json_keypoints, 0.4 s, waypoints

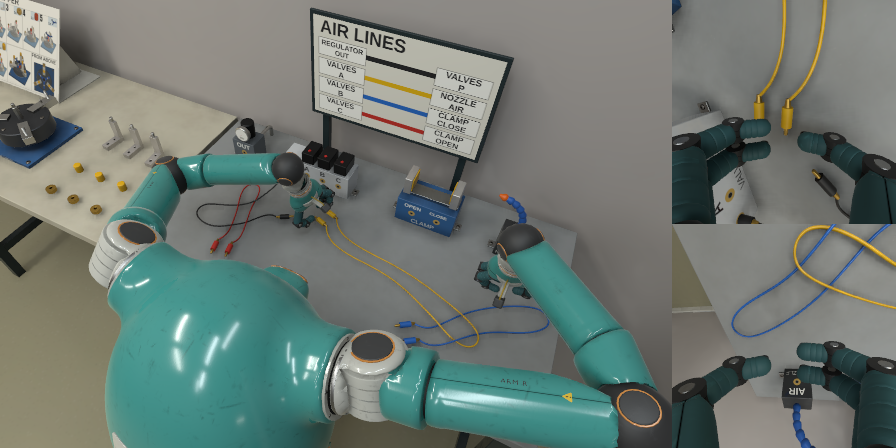R 409 -400 131, 31 -12 -94, 4 99 -11, 22, tips 0 -20 129, 12 19 131, -12 19 131. L 475 93 43, 34 -12 -93, -89 28 -36, 23, tips 0 21 129, 12 -20 130, -12 -19 130. Base. Camera -218 -293 943, 58 28 -76, 45 -89 2
{"right": {"points": [372.0, -386.0, 243.8, 408.5, -421.1, 133.0, 410.1, -379.1, 128.3], "thumb": [0.0, -20.2, 129.4], "index": [11.5, 19.2, 130.6], "middle": [-11.5, 19.2, 130.6]}, "left": {"points": [433.3, 106.7, 154.6, 455.5, 98.8, 35.0, 493.7, 86.5, 50.7], "thumb": [0.0, 20.7, 129.4], "index": [11.5, -19.5, 130.3], "middle": [-11.5, -19.4, 130.4]}, "base": [0.0, 0.0, 0.000]}

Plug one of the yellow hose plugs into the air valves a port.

{"right": {"points": [372.2, -386.1, 243.8, 408.7, -421.1, 132.9, 410.3, -379.2, 128.3], "thumb": [0.0, -20.5, 129.4], "index": [11.5, 19.4, 130.7], "middle": [-11.5, 19.4, 130.7]}, "left": {"points": [471.7, 80.7, 125.2, 451.8, 86.2, 5.0, 493.7, 75.9, 5.4], "thumb": [0.0, 20.6, 129.5], "index": [11.5, -20.1, 130.5], "middle": [-11.5, -19.9, 130.5]}, "base": [0.2, 0.0, 0.000]}
